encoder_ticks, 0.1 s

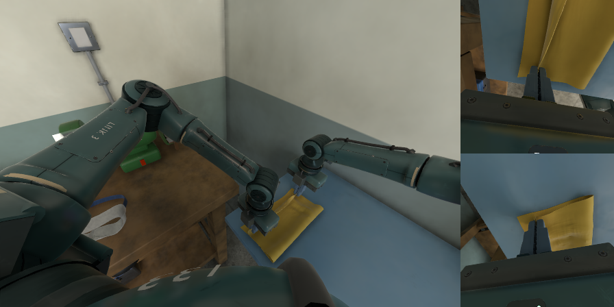R joints 85 16 -108 69 92 -71 88, 533 -79 28, 0 -1 -100, -55 -83 1, 2. L joints 93 18 -120 111 83 -62 61, 350 41 26, 0 0 -100, -55 -83 0, 2. Torso joints 434. Base. Head 20 41. Camera 108 29 530, 71 26 -66, 35 -94 0
3017,2225,816,2837,3100,1245,3046,2,3109,2248,687,3308,2987,1340,2739,2,434,0,0,2048,2278,2517

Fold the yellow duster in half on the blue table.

3014,2221,815,2830,3098,1247,3044,0,3106,2250,685,3308,2983,1342,2739,0,434,0,0,2048,2276,2517
